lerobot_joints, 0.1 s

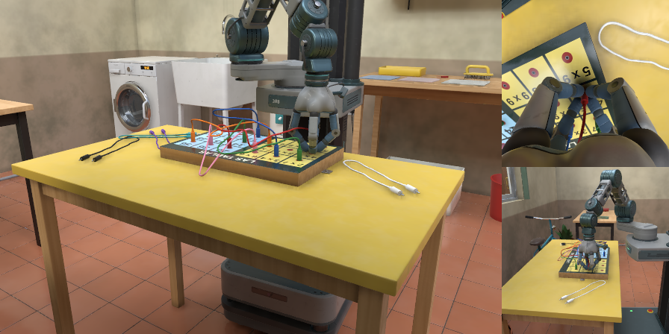R joints 49 -103 38 102 0 40 38, 406 196 52, 0 -1 -100, 96 28 0, 14, tips 0 -17 153, 14 0 153, 0 17 154, -19 0 155. Torso joints 574. Base. Camera 1447 556 349, -84 -44 -31, -46 89 -1
{"j1.pos": 49.0, "j2.pos": -102.9, "j3.pos": 37.8, "j4.pos": 102.4, "j5.pos": 0.5, "j6.pos": 40.0, "j7.pos": 37.6, "grip.pos": 9, "thumb_x.pos": 0.0, "thumb_y.pos": -16.6, "thumb_z.pos": 153.4, "index_x.pos": 14.4, "index_y.pos": 0.0, "index_z.pos": 153.1, "middle_x.pos": 0.0, "middle_y.pos": 16.5, "middle_z.pos": 154.5, "ring_x.pos": -18.8, "ring_y.pos": 0.0, "ring_z.pos": 154.7, "t1.pos": 573.8, "forward.pos": 0.0, "left.pos": 0.0, "turn_left.pos": 0.0}

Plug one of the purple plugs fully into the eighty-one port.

{"j1.pos": 49.0, "j2.pos": -103.0, "j3.pos": 37.2, "j4.pos": 102.5, "j5.pos": 0.5, "j6.pos": 40.5, "j7.pos": 37.6, "grip.pos": 14, "thumb_x.pos": 0.0, "thumb_y.pos": -21.6, "thumb_z.pos": 156.4, "index_x.pos": 21.4, "index_y.pos": 0.0, "index_z.pos": 156.1, "middle_x.pos": 0.0, "middle_y.pos": 22.5, "middle_z.pos": 156.5, "ring_x.pos": -22.8, "ring_y.pos": 0.0, "ring_z.pos": 156.7, "t1.pos": 573.8, "forward.pos": -0.1, "left.pos": 0.0, "turn_left.pos": 0.0}
